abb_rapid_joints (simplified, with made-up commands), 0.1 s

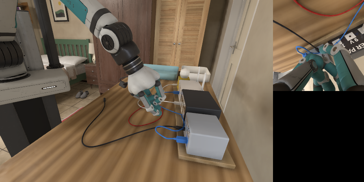R joints -37 27 104 20 19 -32, 567 418 937, 34 40 -85, 53 66 52, 24, tips 0 32 89, 15 -5 147, -3 -12 124, 9 -14 107, -16 -5 147. Torso joints 620. Base. Camera 833 140 1162, -75 52 -40, 57 82 1
MoveAbsJ [-36.9,26.6,104.0,20.3,19.4,-31.6], v10, fine, tool0;
g_MoveTo 24.3;
Set_thumb [0.0,32.2,88.6];
Set_index [15.3,-4.9,146.9];
Set_middle [-3.1,-11.8,123.8];
Set_ring [8.7,-13.6,106.7];
Set_little [-15.7,-5.1,146.5];
Set_torso [620.3];
Set_base [0.0,0.0,0.0];

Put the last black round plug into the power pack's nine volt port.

MoveAbsJ [-35.9,21.5,108.8,30.5,23.5,-50.8], v500, fine, tool0;
g_MoveTo 31.5;
Set_thumb [0.0,28.1,99.7];
Set_index [16.0,-5.4,146.7];
Set_middle [-12.8,-17.8,108.2];
Set_ring [12.6,-17.0,92.8];
Set_little [-15.9,-5.2,146.6];
